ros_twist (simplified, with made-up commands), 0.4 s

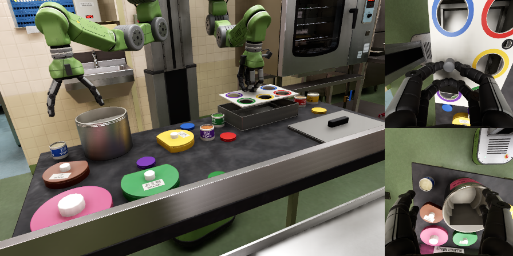R 293 -565 157, 0 0 -100, 0 100 0, 126, tips 18 -74 147, 18 74 147, -18 74 147, -18 -74 147. L 433 50 117, -17 3 -99, 98 -14 -17, 15, tips 18 16 146, 18 -15 146, -18 -5 143, -18 5 143. Base. Camera 1144 -657 376, -79 48 -39, 54 84 -7

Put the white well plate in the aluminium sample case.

right_twist: {linear: {x: 0.000, y: 0.000, z: 0.000}, angular: {x: 0.00, y: 0.00, z: 0.00}}
right_gripper: {position: 0.126}
right_thumb: {thumb_x: 0.000, thumb_y: 0.000, thumb_z: 0.000}
right_index: {index_x: 0.000, index_y: 0.000, index_z: 0.000}
right_middle: {middle_x: 0.000, middle_y: 0.000, middle_z: 0.000}
right_ring: {ring_x: 0.000, ring_y: 0.000, ring_z: 0.000}
left_twist: {linear: {x: -0.005, y: -0.002, z: -0.048}, angular: {x: -0.01, y: -0.08, z: 0.02}}
left_gripper: {position: 0.000}
left_thumb: {thumb_x: 0.000, thumb_y: 0.000, thumb_z: 0.000}
left_index: {index_x: 0.000, index_y: 0.000, index_z: 0.000}
left_middle: {middle_x: 0.000, middle_y: 0.000, middle_z: 0.000}
left_ring: {ring_x: 0.000, ring_y: 0.000, ring_z: 0.000}
cmd_vel: {linear: {x: 0.000, y: 0.000}, angular: {z: 0.000}}
